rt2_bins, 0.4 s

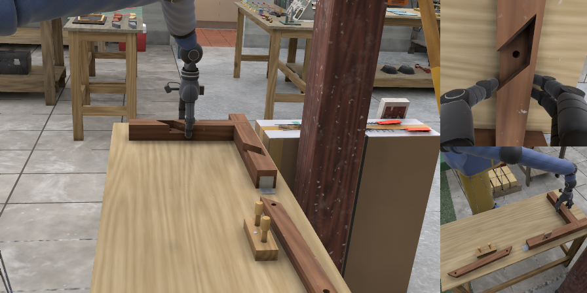R 826 254 37, -1 1 -100, 31 95 1, 62, tips 0 -42 176, 15 42 178, -15 42 178. Base. Camera 134 -1279 644, 44 82 -37, 89 -45 6

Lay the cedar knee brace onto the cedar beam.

0 127 122 178 126 128 126 133 128 127 128 128 127 128 128 128 128 128 128 128
